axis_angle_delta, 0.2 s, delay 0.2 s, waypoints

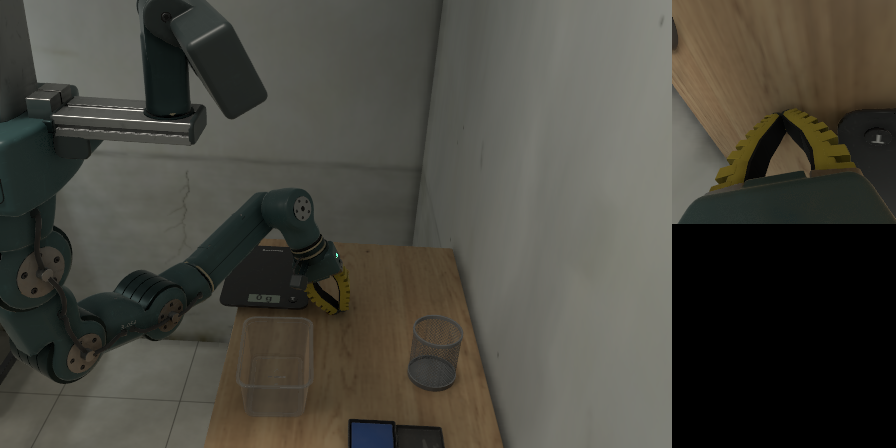R 388 395 11, 43 2 -90, -90 -2 -43, 0. Base. Camera 386 -644 775, -1 87 -49, 100 4 5

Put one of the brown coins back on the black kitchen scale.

position: -2.0 -4.1 -0.4; rotation: -0.05 -1.00 0.04 2.8
base: 0.0 0.0 0.0
